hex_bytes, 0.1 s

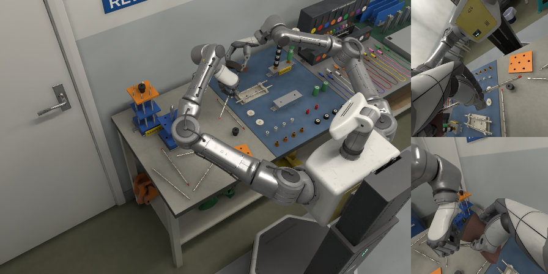R 131 1065 1244, -29 77 -57, -89 0 46, 36, tips 13 20 135, 25 73 136, 7 71 136, -11 77 132. L 113 1150 1163, 13 96 24, -89 0 46, 0, tips 18 -42 123, 19 -58 124, 7 -48 68, -11 -46 60. Base. Camera 1362, 1 78 63, 100 -1 0

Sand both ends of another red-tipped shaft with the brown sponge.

80175F801800800800CC68008008008008008008008008008008008008048027FF800800800FFF800800800800800800800800800800800800800800800
